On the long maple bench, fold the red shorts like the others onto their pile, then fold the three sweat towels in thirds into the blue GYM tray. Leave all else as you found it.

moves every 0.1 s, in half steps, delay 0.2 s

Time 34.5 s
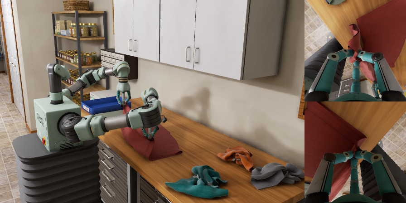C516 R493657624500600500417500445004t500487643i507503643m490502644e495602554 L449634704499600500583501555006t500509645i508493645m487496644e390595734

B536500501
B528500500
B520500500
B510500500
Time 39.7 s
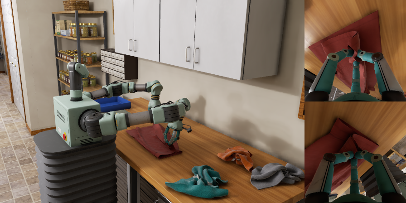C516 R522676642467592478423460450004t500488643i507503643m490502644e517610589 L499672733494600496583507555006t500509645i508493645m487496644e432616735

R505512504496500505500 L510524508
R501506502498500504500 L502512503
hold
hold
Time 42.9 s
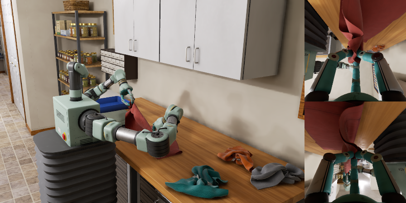C516 R500655628460571557409467476003t500488643i507503643m491501644e501625527 L461635709537571440557533575006t500508645i508493645m487496644e384635760

R470494482507516527500 L459492480472484505500
R470500482500516532500 L461498479469484512500
R469506480498516536500 L462506480468484517500
R469510480496516537500 L465512481468484517500
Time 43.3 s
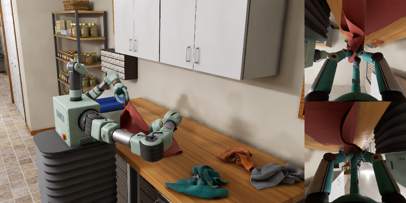C516 R494653624455558567414452483003t500488643i507503643m491501644e495626519 L452630704544558432549548573006t500508645i508493645m487496644e376642760

R468514478495516538500 L465516481469484519500
R468514478494516536500 L465518481469484519500
R469516480494518536500 L466518482468484520500
R471514483494516533500 L468518486469484519500
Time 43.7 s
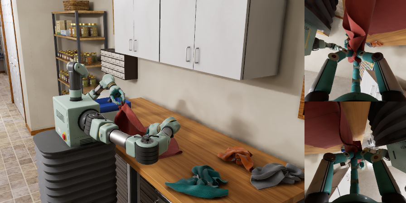C516 R490654621450550571424435492003t500488643i507503643m491501644e490626514 L447632701546550426537565567006t500508645i508493645m487496644e368649759

R482510488497510524500 L479512490480490514500
hold
hold
hold
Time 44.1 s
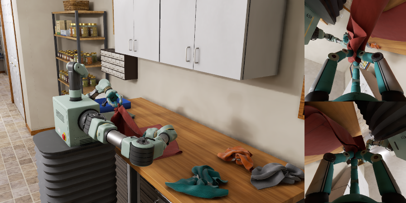C516 R484657618447540575442419503003t500488643i507503643m491501644e486626510 L441635697548540422520581554006t500508645i508493645m487496644e359655756

L497498500
hold
R493498497500502503500 L493498497496498501500
R489502495498508514500 L489504495486492508500e489520491
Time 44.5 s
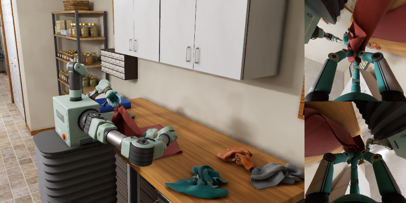C516 R484657618447539575443418503003t500488643i507503643m491501644e485626510 L441636697548540422519582554006t500508645i508493645m487496644e359655756

R486506490496512525500 L485508493476486514500
R487508492494516533500 L485508493472484519500
R491504494492516537500 L488504496472484522500
R495500496489514537500 L494502499471486525500
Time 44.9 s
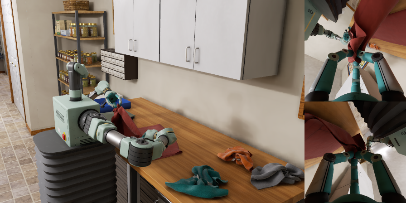C516 R483658617447536576450414506003t500488643i507503643m491502644e484626509 L440636696550536421514587548006t500508645i508493645m487496644e356658755

R499498498485512535500 L498498501473488528500
R503496500484510536500 L502496503475490530500
R504496502484510536500 L502494503475490530500
R504494502484510536500 L502494503475490530500
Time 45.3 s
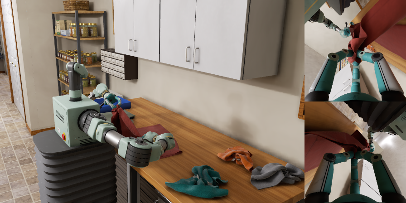C516 R482659616446529579472405516003t500488643i507502643m491502644e483626508 L439637696552529420495595531006t500508645i508493645m487496644e352660753

R503494500484510536500 L502494503475490530500
R504492502484510536500 L502492503475490530500
R504494502484510536500 L505492504473490528500
R507494503484510536500 L505490504473490528500
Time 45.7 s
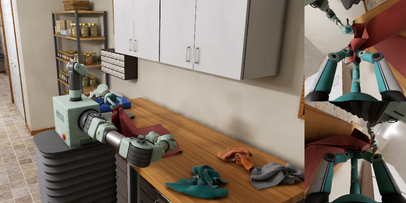C516 R483658617445525580497404528003t500488643i507502643m492502644e484627509 L440636696551526418475596514005t500508645i508493645m487496644e351660753

R507492503484510536500 L505490504475490530500
R508492504482508534500 L505490504475490530500e504504499
R505492504484510536500 L506492505475490530500
R507492503484510536500 L506492505475490530500
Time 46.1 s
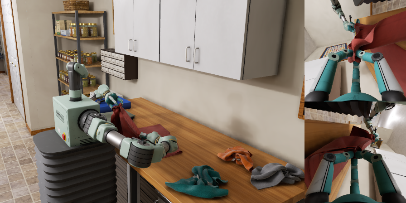C516 R484657618445521581521410538003t500488643i507502643m492502644e485628510 L441635697552521417457590496005t500508645i508493645m487496644e351660753

R507494503484510536500 L505492507475490530500
R508492504482508534500 L503490505476490532500
R506492505480508534500 L505490504477492533500
R508492504478508532500 L508490504477492533500
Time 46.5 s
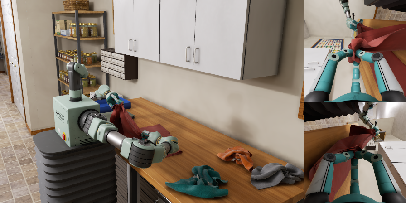C516 R486656619445517582544422546003t500488643i507502643m492502644e486628510 L443634698554518418441578478005t500508645i508493645m487496644e351660753

R508492504478508532500 L508490504478494532500e498464514
R508492504478506532500 L508490504478494532500e482422523
R508490504478506532500 L507488507480492534500e472392527
R508490504478506532500 L509490509480492534500e476392522
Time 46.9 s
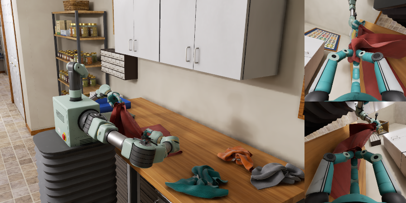C516 R488655620446517582561441552003t500488643i507502643m492502644e487629511 L444632699554517417427559465005t500508645i509493645m487496644e352657755

R508492504480508531500 L509490509480492531500e486402515
R509492506480508531500 L509490509479492529500e492412510
R509492506482506530500 L509490509481492528500e500422507
R509492506482506530500e510506508 L509492509482494530500e503428505
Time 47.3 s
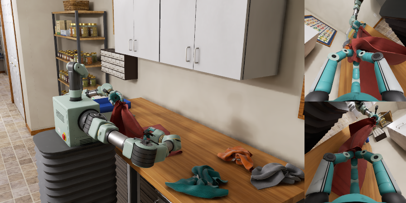C516 R490654621445517582574463557003t500488643i507502643m492502644e488629512 L447631700554517417419537455005t500508645i509494645m487496644e347637759

R511490505481506528500e510498508 L509490506482494530500e510430500
R509492506482506527500e511496509 L509490506483494529500e510434500
R508492504484504523500 L508492504486494525500e512444499
R504494502488504518500 L503494505488496518500e509460499
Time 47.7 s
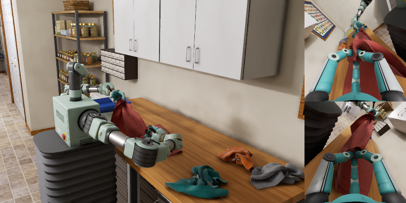C516 R492652622446517582581485557003t500488643i507502643m492502644e489629514 L449629702554517417416515448005t500508645i509494645m487496644e347623760

L500496503
L498496501
hold
hold
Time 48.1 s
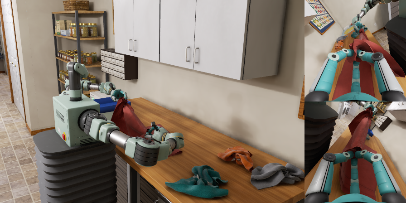C516 R493652623446517582583500555003t500488643i507502643m492502644e490628515 L450628703554516418417500445005t500508645i509494645m487496644e348615760

hold
hold
hold
R500498500 L497498500
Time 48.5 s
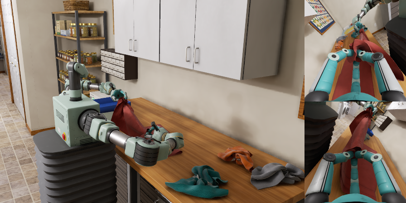C516 R493652623446517582584500555003t500488643i507502643m492502644e490628515 L450629703554516418417500445005t500508645i509494645m487496644e348615760

hold
hold
hold
hold
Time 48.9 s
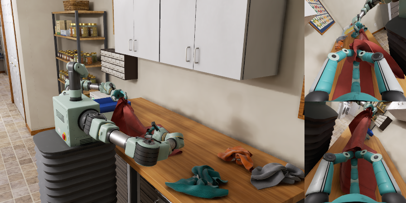C516 R493652623446517582584500555003t500488643i507502643m492502644e490629515 L450629703554516418417500445005t500508645i509494645m487496644e348615760

hold
hold
hold
hold
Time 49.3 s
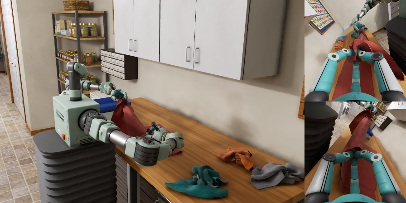C516 R493652623446517582584500555003t500488643i507502643m492502644e490629515 L450629703554516418417500445005t500508645i509494645m487496644e348615760

hold
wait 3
R503500500 L502504503501500502500
R507504503499500498500 L509512509503500500500
R510510508498500497500 L519520513503500500500
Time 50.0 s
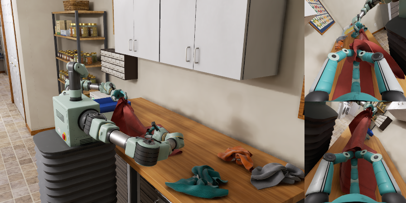C516 R493652623446517582584500555003t500488643i507502643m492502644e491629515 L450629703554516418417500445005t500508645i509494645m487496644e348615760

R514512510497500495500 L526526516506500501500
R517514510497500495500 L530530518
R517514510497500495500 L530532518506500501500
R517516510495498496500 L528532519506500501500
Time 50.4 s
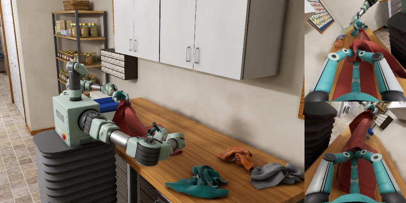C516 R495654625446519582583499555003t500488643i507502643m492502644e492629517 L454632705554518418416501445005t500508645i509494645m487496644e352615760

R517516510495498496500 L528530519506500501500
R517514510497500495500 L528530519506500501500
R515514511497500495500 L530530518506500501500
R517514510497500495500 L530530518506500501500
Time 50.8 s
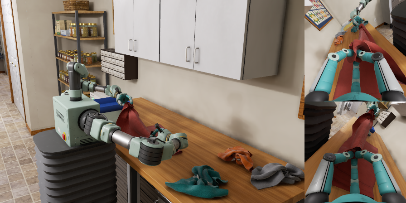C516 R499657627446522581583498556003t500488643i507502643m492502644e495630520 L459638708554521418416502445005t500508645i509494645m487496644e358616761

R517514510497500495500 L530530518506500501500
R517514510497500495500 L530530518m530514477
R517516510495500493500 L528530519506500501500
R515516511 L528530519506500501500
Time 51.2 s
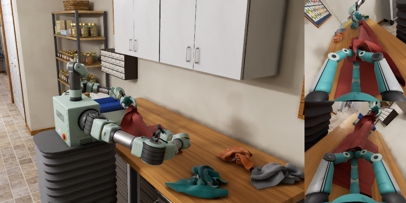C516 R503661629447525581583497556003t500488643i507502643m492501644e497632523 L466645713553525419416503446005t500508645i509494645m487496644e365617762

R515514511497500495500 L528532519506500501500
R517516510497500495500 L530532518506500501500
R517514510497498495500 L530530518506500501500
R517514510497498495500 L530530518506500501500
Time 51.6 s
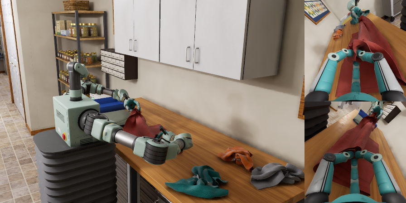C516 R506664631447528580583495556003t500488643i507502643m492501644e500633526 L471651716553527420416504446005t500508645i509494645m487496644e371619762

R517514510497500495500 L530530518506500501500
R517514510497500495500 L528530519506500501500
R517514510495500493500 L528530519506500501500
R515514511 L528530519506500501500
